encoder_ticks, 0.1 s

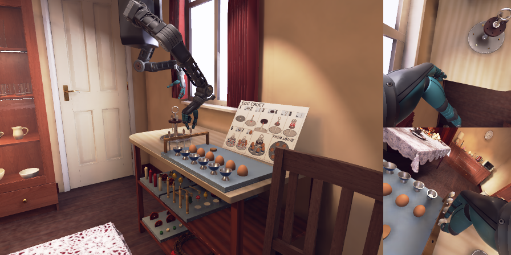R joints 57 39 -113 80 75 -81 -167, 342 -323 139, 0 -1 -100, -77 -63 0, 6, tips 15 31 124, 16 62 125, 7 43 74, -10 40 66. L joints -39 19 -7 138 9 -104 12, 143 241 284, -70 11 -71, -71 5 70, 96, tips 15 12 123, 21 -106 124, 4 -106 125, -13 -107 122. Torso joints 715. Base. Camera 530 -1706 436, -13 97 -21, 99 13 -1
2696,2492,764,2959,2901,1124,147,6,15,31,124,16,62,125,7,43,74,-10,40,66,1605,2260,1966,3617,2152,863,2187,96,15,12,123,21,-106,124,4,-106,125,-13,-107,122,715,0,0,2048

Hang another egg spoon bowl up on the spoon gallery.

2685,2480,765,2938,2899,1134,142,0,15,36,124,16,57,125,7,43,74,-10,40,66,1605,2260,1967,3617,2152,863,2186,96,15,12,123,21,-106,124,4,-106,125,-13,-107,122,715,0,0,2048
